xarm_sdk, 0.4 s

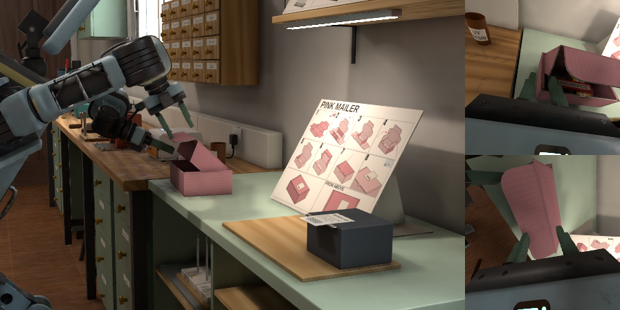R 529 -32 177, 46 -2 -89, 89 -4 46, 54. L 522 99 101, 90 -9 -43, -8 -100 4, 28. Base. Camera 186 -1707 362, 28 95 -15, 96 -28 0
right.set_servo_cartesian([528.8, -31.5, 177.2, 152.6, -0.1, 87.3])
right.set_gripper_position(415)
left.set_servo_cartesian([521.8, 99.3, 101.1, 175.3, -64.5, -0.6])
left.set_gripper_position(216)
base.move(0.0, 0.0, 0.0)

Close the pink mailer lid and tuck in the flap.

right.set_servo_cartesian([529.1, -31.1, 176.1, 152.6, -0.1, 87.3])
left.set_servo_cartesian([545.9, 150.5, 108.7, 170.5, -39.6, -0.2])
left.set_gripper_position(357)
base.move(-0.2, 0.1, 0.0)
